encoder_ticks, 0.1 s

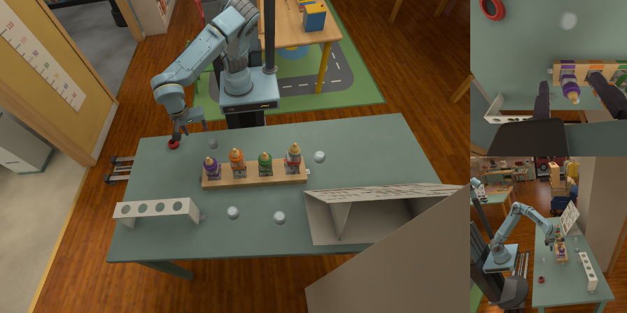R joints -20 38 -64 91 10 87 92, 546 -170 198, 0 0 -100, -22 98 0, 59. Torso joints 496. Base. Camera 1086 75 806, -56 -10 -82, 2 99 -13
1823,2485,1325,3085,2167,3037,3100,59,496,0,0,2048

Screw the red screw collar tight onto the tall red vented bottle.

1901,2474,1393,3126,2179,2951,2926,59,496,0,0,2048
